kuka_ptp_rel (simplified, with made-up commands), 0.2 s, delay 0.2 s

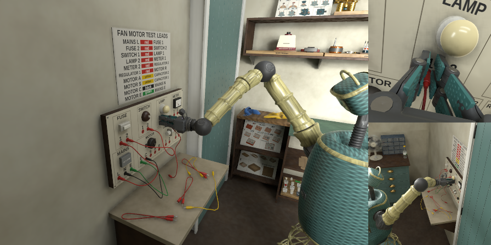R joints 145 17 35 107 -143 -68 -53, 904 -141 1111, 95 -31 -2, -31 -95 -2, 10. Torso joints 421. Base. Camera 617 921 1500, 15 -93 -34, -99 -17 2

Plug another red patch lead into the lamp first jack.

PTP_REL {A1 0.04, A2 0.06, A3 0.02, A4 0.00, A5 -0.05, A6 0.42, A7 -0.17}
GRIP(23.6)
